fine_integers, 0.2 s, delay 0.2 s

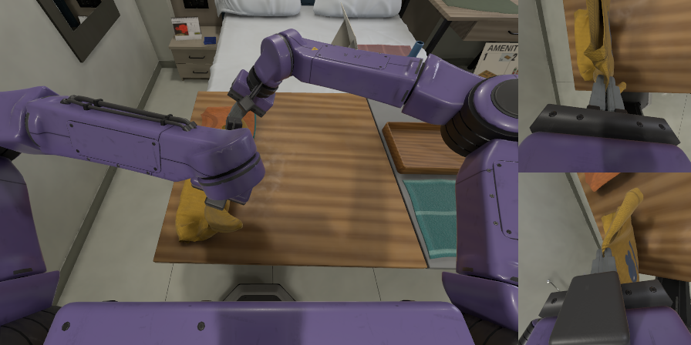R 551 69 259, 7 55 -83, -18 -81 -55, 3. L 338 77 259, 32 19 -93, -24 -93 -27, 7. Base. Head 0 57. Camera 120 0 668, 54 0 -84, 0 -100 0
55114,6879,25870,-25393,2515,-184,258,33817,7710,25856,-28446,4119,-4243,687,0,0,0,-10,9994

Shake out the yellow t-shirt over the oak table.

55026,2327,21296,-26104,2580,64,317,33717,3110,21309,-28776,3952,-4187,789,-3,0,3,-21,9980
